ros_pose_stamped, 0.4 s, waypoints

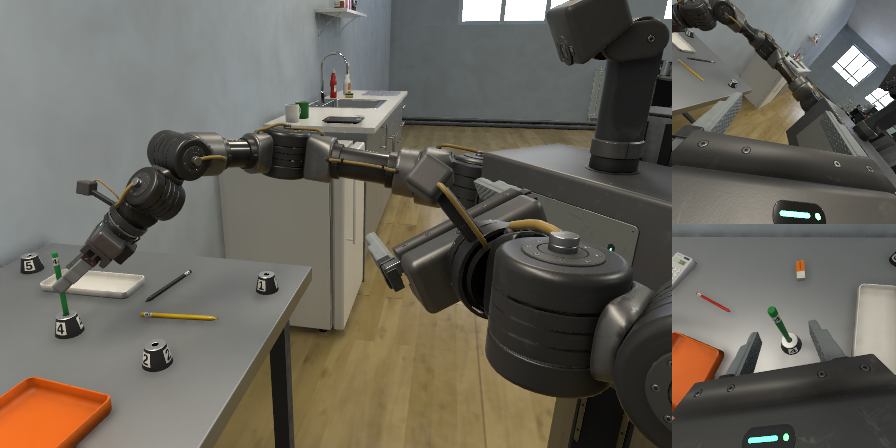R 784 -442 112, 74 -19 -64, -24 -97 1, 67. L 420 77 324, -28 -96 -7, -88 23 41, 110. Base. Camera 702 449 486, -41 -85 -35, -90 43 0
right_pose: {position: {x: 0.7838, y: -0.4418, z: 0.1119}, orientation: {x: 0.901, y: -0.106, z: 0.418, w: 0.054}}
right_gripper: {position: 0.0667}
left_pose: {position: {x: 0.4203, y: 0.0774, z: 0.3238}, orientation: {x: 0.552, y: -0.480, z: 0.283, w: 0.620}}
left_gripper: {position: 0.1100}
base: {forward: 0.0000, left: 0.0000, turn_left: 0.000}

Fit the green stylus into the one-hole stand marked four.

right_pose: {position: {x: 0.7344, y: -0.4291, z: 0.1619}, orientation: {x: 0.901, y: -0.106, z: 0.417, w: 0.054}}
right_gripper: {position: 0.0798}
left_pose: {position: {x: 0.4200, y: 0.0776, z: 0.3239}, orientation: {x: 0.552, y: -0.480, z: 0.284, w: 0.620}}
base: {forward: 0.0007, left: 0.0000, turn_left: 0.000}
